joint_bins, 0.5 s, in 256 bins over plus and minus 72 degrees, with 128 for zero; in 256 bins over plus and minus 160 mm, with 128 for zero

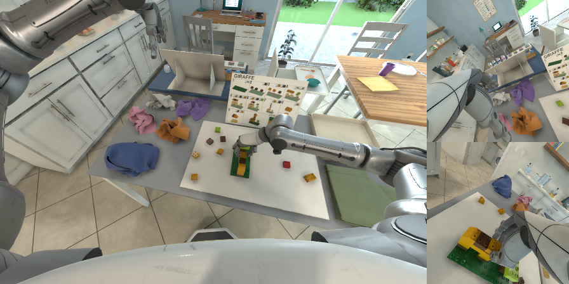R joints 33 59 -57 122 67 -48 -14, 504 -176 102, 0 0 -100, 26 96 0, 26, tips 15 29 134, 26 71 135, 7 71 135, -11 46 60. L joints 82 51 -50 109 64 -97 68, 688 140 515, 0 0 -100, -100 0 0, 104, tips 9 10 133, 25 -112 135, 6 -113 135, -11 -113 131. Torso joints 794. Base. Camera 130 -5 724, 59 -4 -81, -6 -100 0

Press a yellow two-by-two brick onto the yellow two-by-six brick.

127 127 127 126 127 129 126 27 128 128 128 128 128 128 128 128 128 128 128 128 128 128 128 128 128 128 128 255 128 128 128 128 128 128 128 128 128 128 128 128 128 128 128 128
